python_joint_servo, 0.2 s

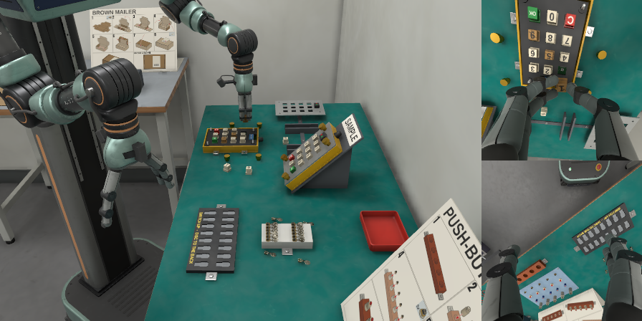R joints 14 -7 100 -7 -114 -91, 476 -204 202, 0 0 -100, 0 100 0, 126, tips 0 -75 146, 12 74 147, -12 74 147. L joints -26 37 111 33 -82 -38, 292 382 90, 0 0 -100, -64 77 0, 11, tips 0 15 145, 12 -13 146, -12 -13 146. Torso joints 889. Base. Camera 1030 -571 679, -53 66 -54, 80 61 -4
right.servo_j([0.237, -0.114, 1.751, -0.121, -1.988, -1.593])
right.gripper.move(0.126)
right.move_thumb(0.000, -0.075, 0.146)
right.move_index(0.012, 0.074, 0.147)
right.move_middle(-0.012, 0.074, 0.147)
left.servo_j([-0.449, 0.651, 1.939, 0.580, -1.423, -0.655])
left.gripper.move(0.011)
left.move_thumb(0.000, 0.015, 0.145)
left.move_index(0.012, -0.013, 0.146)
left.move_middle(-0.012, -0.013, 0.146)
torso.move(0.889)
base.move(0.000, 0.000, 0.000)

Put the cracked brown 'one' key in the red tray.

right.servo_j([0.238, -0.114, 1.750, -0.121, -1.987, -1.593])
left.servo_j([-0.393, 0.761, 1.981, 0.691, -1.487, -0.386])
left.gripper.move(0.000)
left.move_thumb(0.000, 0.012, 0.144)
left.move_index(0.012, -0.011, 0.146)
left.move_middle(-0.012, -0.012, 0.146)
